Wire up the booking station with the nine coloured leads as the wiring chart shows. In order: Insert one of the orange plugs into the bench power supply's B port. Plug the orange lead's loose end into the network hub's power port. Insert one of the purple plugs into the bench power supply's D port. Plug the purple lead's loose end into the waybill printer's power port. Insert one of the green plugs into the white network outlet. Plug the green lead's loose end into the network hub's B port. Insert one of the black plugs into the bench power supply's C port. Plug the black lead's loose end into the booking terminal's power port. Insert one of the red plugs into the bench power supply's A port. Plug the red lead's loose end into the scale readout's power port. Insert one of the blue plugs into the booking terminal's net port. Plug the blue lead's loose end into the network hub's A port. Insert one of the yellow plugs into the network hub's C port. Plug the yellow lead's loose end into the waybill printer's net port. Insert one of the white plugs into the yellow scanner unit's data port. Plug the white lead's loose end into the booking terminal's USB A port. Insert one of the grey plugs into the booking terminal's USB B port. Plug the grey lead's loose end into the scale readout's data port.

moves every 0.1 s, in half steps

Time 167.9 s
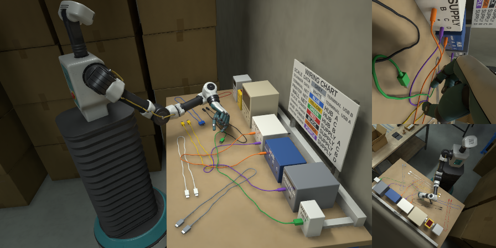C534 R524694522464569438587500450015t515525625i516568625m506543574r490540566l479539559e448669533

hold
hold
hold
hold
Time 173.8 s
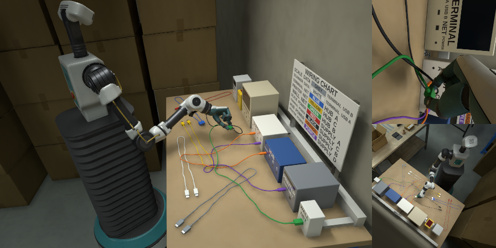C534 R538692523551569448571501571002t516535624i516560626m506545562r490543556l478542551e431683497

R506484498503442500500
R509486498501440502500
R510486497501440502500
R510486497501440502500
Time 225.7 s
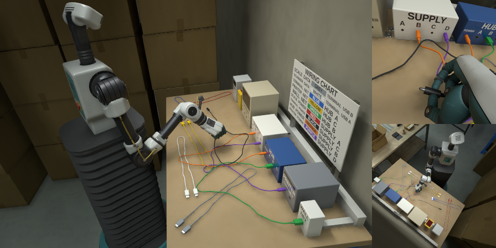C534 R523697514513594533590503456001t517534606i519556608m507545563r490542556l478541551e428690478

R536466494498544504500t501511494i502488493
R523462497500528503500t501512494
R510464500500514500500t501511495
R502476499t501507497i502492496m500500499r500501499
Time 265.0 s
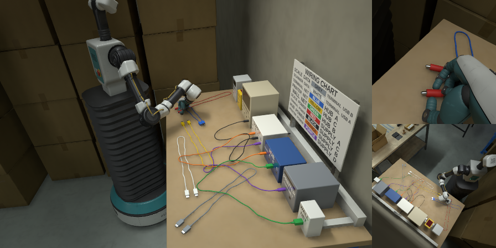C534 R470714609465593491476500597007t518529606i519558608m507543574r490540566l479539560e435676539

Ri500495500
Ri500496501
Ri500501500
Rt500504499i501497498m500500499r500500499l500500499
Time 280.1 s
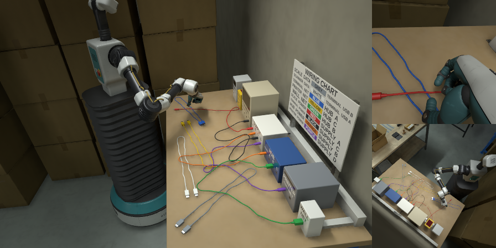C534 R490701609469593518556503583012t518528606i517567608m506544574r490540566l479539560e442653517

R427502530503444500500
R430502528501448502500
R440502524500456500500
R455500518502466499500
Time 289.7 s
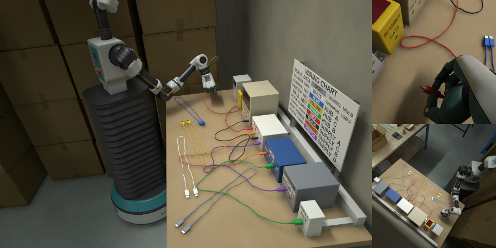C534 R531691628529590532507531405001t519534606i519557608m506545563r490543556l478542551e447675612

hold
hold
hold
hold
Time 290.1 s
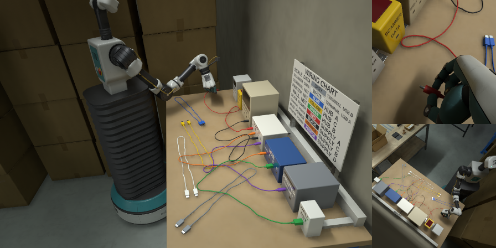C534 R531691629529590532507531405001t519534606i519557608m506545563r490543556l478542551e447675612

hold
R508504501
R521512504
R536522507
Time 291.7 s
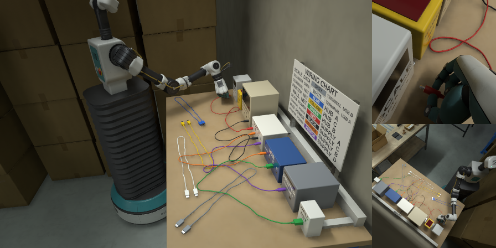C534 R552705631530590532508531405001t518534606i518557608m506545563r490543556l478542551e459667612

R528510503t501509496i502491495
R514504502t501510495i502490494
R503498500t500506497i500494496
Rt500505498i500495497
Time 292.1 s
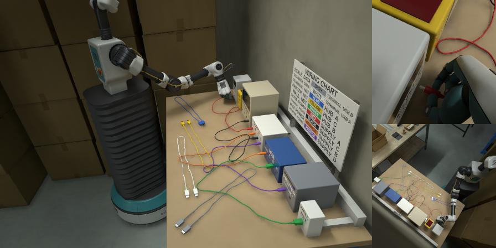C534 R555706631530590532509531405001t518534606i519556608m506545563r490543556l478542551e462664613

Ri501495497
hold
R500496500500502503500
R502494499499504506500
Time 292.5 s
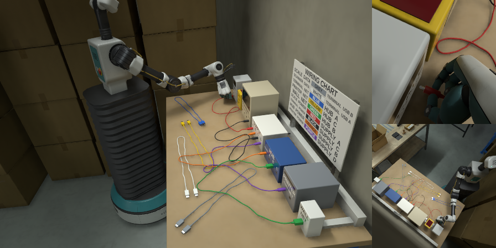C534 R555706631530590532508531405001t518534606i519557608m506545563r490543556l478542551e462663613

R504492499501502507500
R506494501
R506496501
R506496501
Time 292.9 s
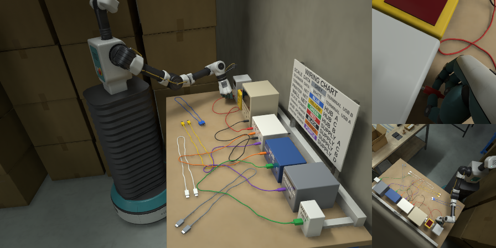C534 R557706631527591532506531405001t518534606i519557608m506545563r490543556l478542551e465660614

R506494501499502498500
R506494501499504498500
R507494502t501506497i501493496
Rt502507497i502492496
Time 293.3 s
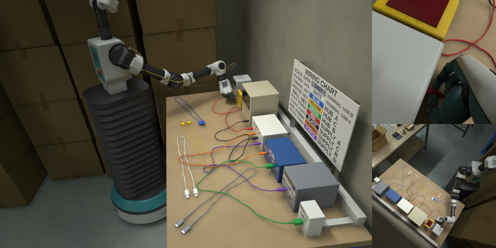C534 R558706631528591531505531405001t517535606i518557608m506545563r490543556l478542551e466659615

R503494500500500500500t503509496i502491495
Rt503510496i502490494
Rt503511495i502489493
hold
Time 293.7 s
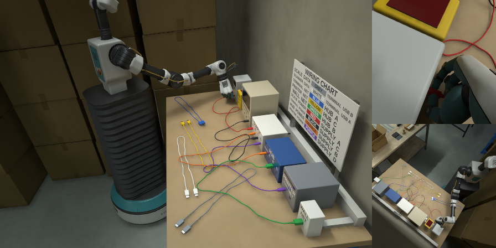C534 R558706631528591531505531405001t517535606i522557608m506545563r490543556l478542551e466658615

Ri501488493
Ri498488492
R501492504
R501494504500502500500t505515492i500484489
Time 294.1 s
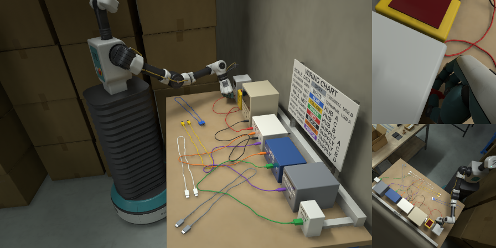C534 R558705631528591531505531405001t516535606i518556608m506545563r490543556l478542551e467658615

R501496502500508500500t506521487i505480485r500500501
R504496502500512500500t505522487
R507496502500510500500t505523486i505479484
R511494501500508500500r500500499
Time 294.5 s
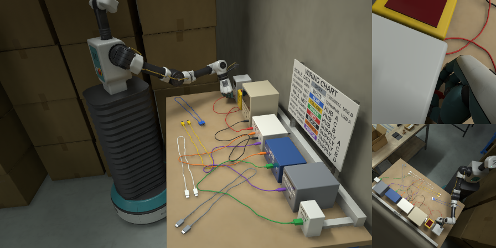C534 R558706632529591529498531405000t516535606i518556608m506545563r490543557l478542551e468655616

R513494500
R513494500
R514494499
R516494500
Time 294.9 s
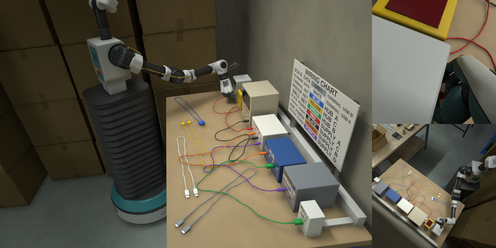C534 R559705632530591528497531405000t515536606i518557608m506545563r490543556l478542551e469653617

R516494500
R511494501
R511494501t508522487
R508494501
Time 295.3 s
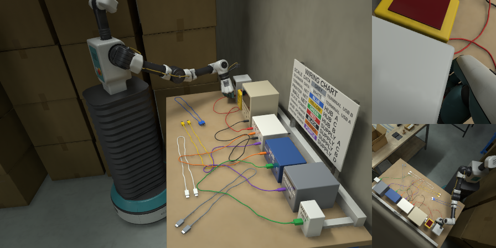C534 R560705632530591528497531405000t515536606i518557608m506545563r490543556l478542551e470651618

R499496498500498497500t506521487i505479485
R490496497502496499500
hold
R492496499
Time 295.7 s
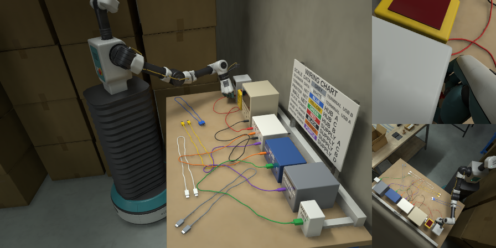C534 R560705632530591530499531405000t516536606i519556608m506545563r490543556l478542551e468655616

hold
Rt504522485
R496494501
hold
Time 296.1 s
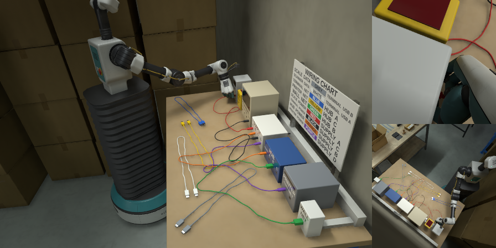C534 R560705632529591530499531405000t516536606i518556608m506545563r490543556l478542551e468655616

hold
hold
R494496499
Rt502512494i502488493
Rt500499500i500499500
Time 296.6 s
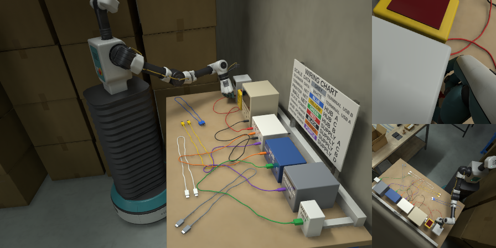C534 R559706631529591529499531405000t517536606i523557609m506545563r490543556l478542551e468655616

Rt500498500i499502500
Rt499496500i495504499
Rt500492501i498509499m500499503r500499502l500499501
Rt500492501i498509498m500500506r500497503l500499504
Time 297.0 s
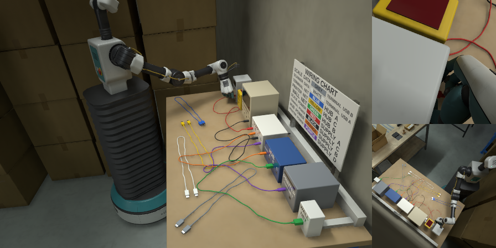C534 R559705632529591530499531405009t516529607i518563608m506544564r490542557l478541552e468655616

Rt501497500i498505499m500500506r500498506l500499503
Rt501501499i499500499m500500506r500499504l501499505
Ri500498500m500499505
Rm500499504r500500502l500500503
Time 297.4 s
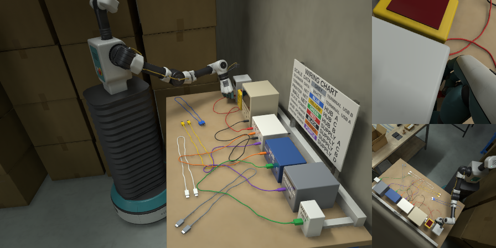C534 R559705632530591530499531405011t517528606i517565607m506543572r490540562l479540557e468655616

Rm500500503r500500502l500500502
Rr500500502
Rr500500502
R497494500r500500502l501500501
R493484501r500500502
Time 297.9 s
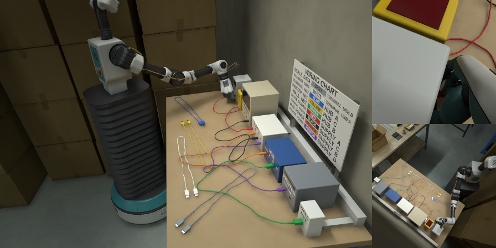C534 R559705632530591530499531405011t517529606i517565607m506544574r490540565l478540559e468655616

R487470500
R478458497l500499500
R470452498
R470458498
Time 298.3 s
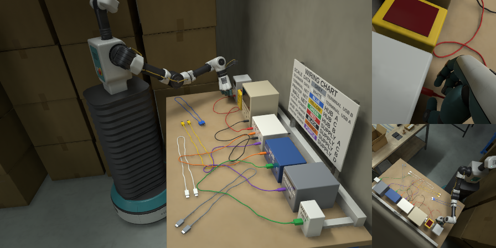C534 R556698631530591530499531405011t517529606i517565607m506544574r490540566l479539559e466658615

R476468499
R486482501
R493492501
hold
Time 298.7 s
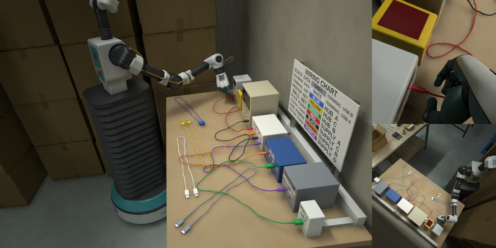C534 R553694631530591530499531405011t517529606i517565607m506544574r490540566l479539559e464660615

R497496500
hold
Rt501499501i500501502
Rt501494509i498509511
Rt502480517i497524517
Rt501468516i498532513
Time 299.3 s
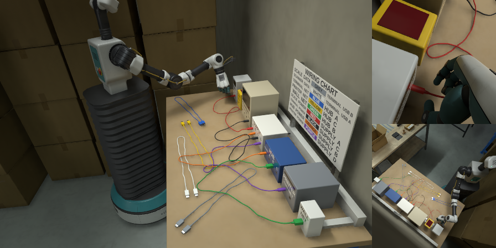C534 R553694631530591530499531405023t518521616i515576620m506544574r490540566l479539559e464660615

Rt498468508i500526505
hold
Rt497490498i501507499
Ri500504499
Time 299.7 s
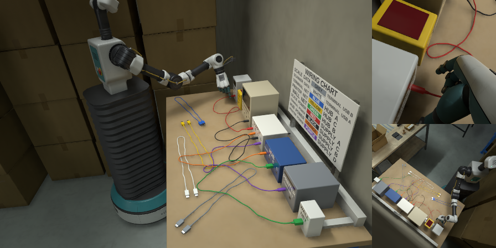C534 R553694631530591530499531405069t516490624i515603624m506544574r490540566l479539559e464660615

hold
R496496498498496501500t499513501i499489501
R493496491497488505500t500517502i500489502
R488496482496476511500t500515501i500487501
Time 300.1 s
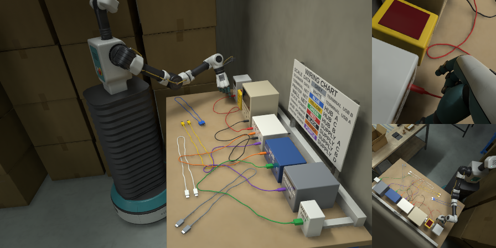C534 R553694630527592530502530405056t515499625i515596625m506544574r490540566l479539559e464660614

R483498472494464515500t500511500i500488500
R481496466491456517500t499511500i500489500
R477498462486450521500t499512500i500489500
R477498462485448522500t500511500i500488500
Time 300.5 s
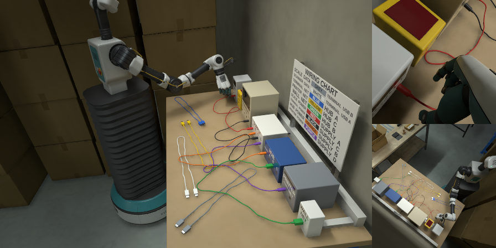C534 R548695624507595529526526407035t515513625i515583626m506544574r490540566l479539559e464664609

R475498461482446522500t500509500i500488500
R474498464481446521500t500508500i500489500
R473498463479448519500t500502500i500494500
R471500464478448517500t500504500i500496500
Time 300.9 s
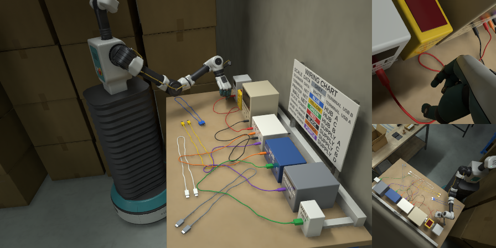C534 R543695616484598514555521419019t515523625i515569626m506544574r490540566l479539559e463667604

R471498464477448516500t501505499i501494499
R471500464476448514500t500503500i500499500
R471500464475448510500t500501500
R470500465473448508500
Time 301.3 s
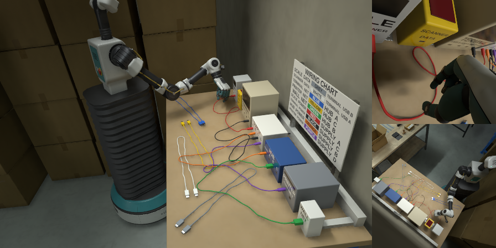C534 R538696608474596493577517438014t515526624i516566625m506544574r490540566l479539559e459671600

R468500466472450507500
R465500466471450505500
R465502466471450502500
R467502465472450500500
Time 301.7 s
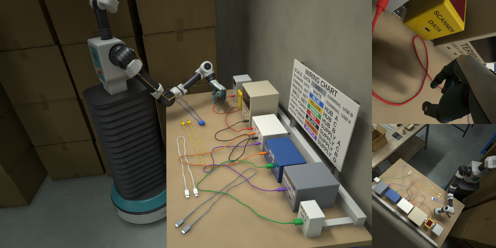C534 R531696599479590462595510470015t515526625i515568626m506544574r490540566l479539559e450679595

R466502463472450497500
R466500463472452494500
R463502463472452494500
R464502465474454493500
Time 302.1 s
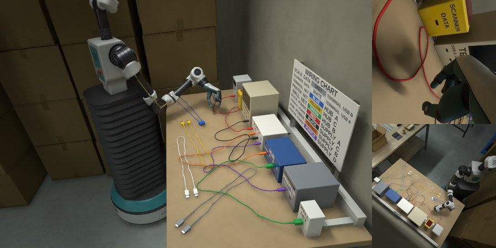C534 R525697591498581441600504503015t515526625i515568626m506544574r490540566l479539559e437686585

R467502465477458490500
R471500470481464489500
R477502477485472491500
R484500487491480495500
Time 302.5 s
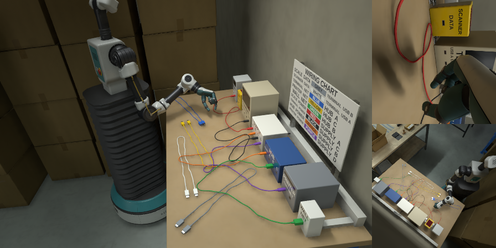C534 R520697584520571433596500529015t515526625i515568626m506544574r490540566l479539559e424689573

R492498493495490497500
hold
hold
hold
hold
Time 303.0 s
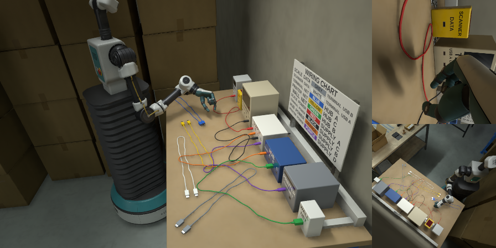C534 R520697583524569432594500533015t515526625i515568626m506544574r490540566l479539559e422689570

R498498501
R501500502
hold
hold
hold
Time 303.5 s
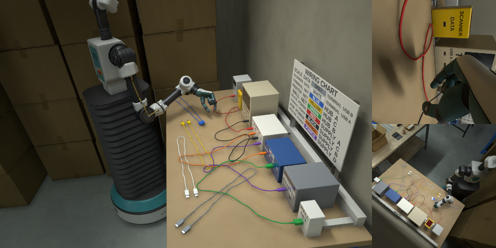C534 R520698583524570432595500533015t515526625i515568626m506544574r490540566l479539559e422689570

B498499500
B487498500
B471496501
B460495501
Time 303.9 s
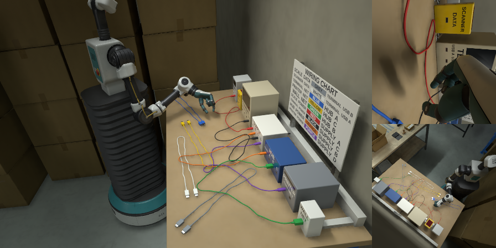C534 R516698579523569432594500533015t515526625i515568626m506544574r490540566l479539559e418689566

B459495500
R493494498500500500500 B468496500
hold
hold
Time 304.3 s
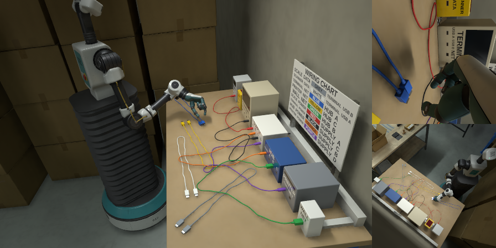C534 R505697569524570432594499533015t515526625i515568626m506544574r490540566l479539559e408689558

hold
hold
hold
hold
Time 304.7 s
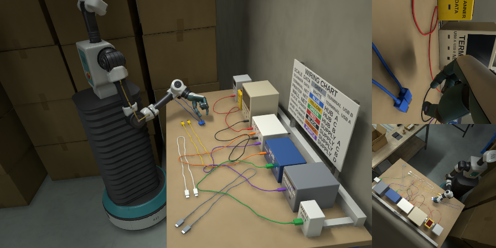C534 R507698572524570432594500533015t515526625i515568626m506544574r490540566l479539559e409689559

hold
hold
hold
R502512512500502500500
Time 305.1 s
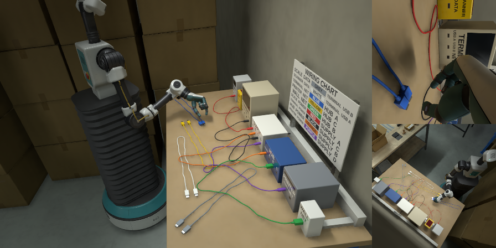C534 R506698571524569432595500533015t515526625i515568626m506544574r490540566l479539559e408689558

R501526520500506500500
R501540527500508500500
R502546529500508500500
R502544522
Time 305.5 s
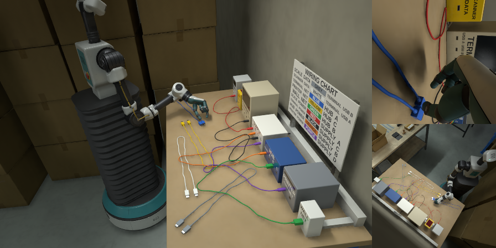C534 R507705576520570431596500528015t515526625i515568626m506544574r490540566l479539559e407690566

R499530511500502500500
R498518504
R498510501
R505504503
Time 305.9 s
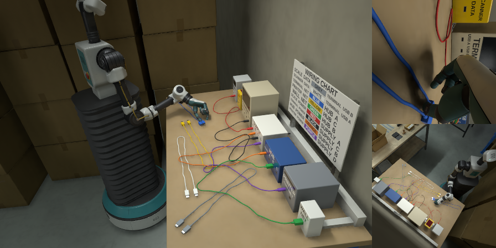C534 R507710577520570431596500527015t514525625i515567626m506544574r490540566l479539559e406690567

R511502504
R518502506
R521502507t502501499i500502500
R519502505i500503500
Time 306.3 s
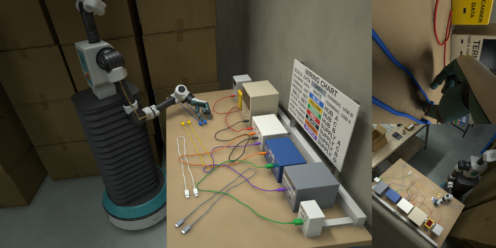C534 R510710578520569431596500527015t514525624i515565625m506544574r490540566l479539559e409690569

R517500505t502502499
R507490502t502502500
R500480500500504500500i500501500
R495464494500518500500t501507499i501493499m500500498r500500499l500501499
